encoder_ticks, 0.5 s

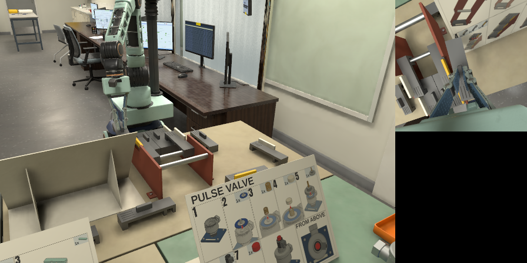R joints 10 2 -23 122 9 45 -31, 391 -195 1058, 22 -2 -98, -12 -99 0, 12. Torso joints 365. Base. Camera 1519 -496 1557, -79 45 -42, 49 87 2
2158,2067,1788,3442,2148,2558,1695,12,365,0,0,2048

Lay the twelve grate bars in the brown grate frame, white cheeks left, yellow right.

2056,2046,1891,3437,2099,2560,1868,0,365,0,0,2048
